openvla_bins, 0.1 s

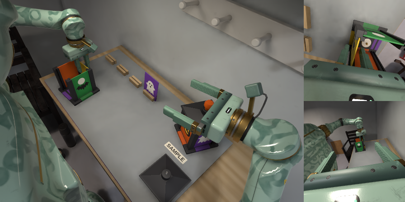R 75 -9 465, -78 -43 45, 62 -55 56, 110. L -301 -148 857, -6 65 76, -68 53 -51, 30. Base. Camera 695, 6 -65 -76

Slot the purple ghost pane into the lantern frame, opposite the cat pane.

128 128 128 128 128 128 255 129 125 124 128 128 128 70 128 128 128
